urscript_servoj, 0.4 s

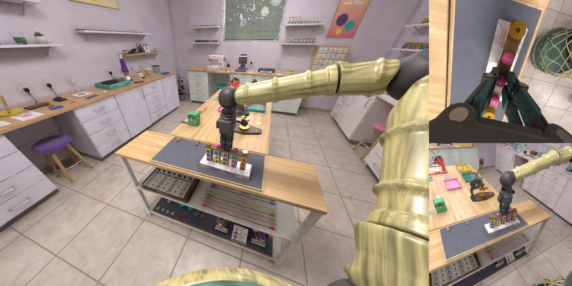R joints 132 43 52 113 -64 -74 -1, 668 -192 162, -1 0 -100, -83 55 1, 18. Torso joints 495. Base. Head -12 36. Camera 136 -19 579, 79 -17 -59, -21 -98 0
servoj([2.3029, 0.7572, 0.9091, 1.9717, -1.1245, -1.2965, -0.0119])
rq_move(214)
set_torso([0.495])
set_base([0.000, 0.000, 0.0000])
set_head([-0.2094, 0.6268])

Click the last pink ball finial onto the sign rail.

servoj([2.2926, 0.7533, 0.9002, 1.9734, -1.1346, -1.2801, -0.0085])
rq_move(255)
